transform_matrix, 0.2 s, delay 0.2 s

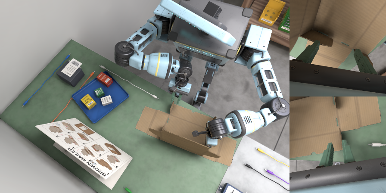R 426 -31 106, 46 1 -89, 5 -100 2, 22. L 551 192 86, -4 -1 -100, -97 -26 4, 86. Base. Camera 908 50 1232, -36 -20 -91, -40 92 -5
right matrix: 0.887 0.045 0.460 0.426 0.048 -0.999 0.006 -0.031 0.459 0.017 -0.888 0.106; gripper: 0.022
left matrix: 0.256 -0.966 -0.043 0.551 -0.967 -0.256 -0.012 0.192 0.001 0.044 -0.999 0.086; gripper: 0.086
base: 0.000 0.000 0.000

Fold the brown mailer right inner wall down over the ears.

right matrix: 0.867 0.011 0.498 0.431 0.014 -1.000 -0.003 -0.040 0.498 0.010 -0.867 0.075; gripper: 0.014
left matrix: 0.258 -0.964 -0.060 0.551 -0.966 -0.257 -0.013 0.193 -0.003 0.062 -0.998 0.080
